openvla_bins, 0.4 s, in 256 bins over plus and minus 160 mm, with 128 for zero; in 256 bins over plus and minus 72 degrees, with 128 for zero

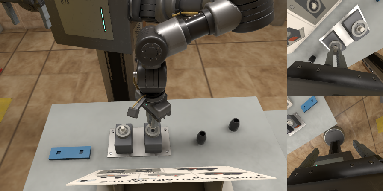R -358 -234 730, 4 68 73, -96 -18 22, 110. L 30 86 741, 4 68 73, -62 -56 55, 12. Base. Camera 1581, -4 -68 -73

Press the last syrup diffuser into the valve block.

128 128 128 128 128 128 255 127 139 141 128 128 128 0 128 128 128
